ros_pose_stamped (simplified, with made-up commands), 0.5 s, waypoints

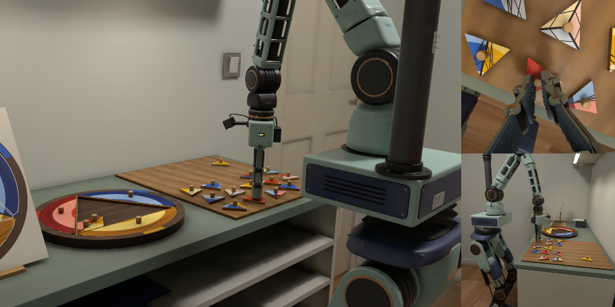R 362 -30 41, 1 0 -100, 67 -74 1, 11. Base. Camera -410 918 410, 66 -72 -22, -73 -68 4
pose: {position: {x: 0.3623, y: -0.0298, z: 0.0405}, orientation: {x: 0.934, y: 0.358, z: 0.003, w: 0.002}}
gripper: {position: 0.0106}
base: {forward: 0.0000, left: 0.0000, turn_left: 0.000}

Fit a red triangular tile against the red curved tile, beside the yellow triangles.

pose: {position: {x: 0.3826, y: 0.0244, z: 0.0834}, orientation: {x: 0.952, y: 0.307, z: 0.001, w: 0.001}}
gripper: {position: 0.0068}
base: {forward: 0.0000, left: 0.0003, turn_left: 0.000}
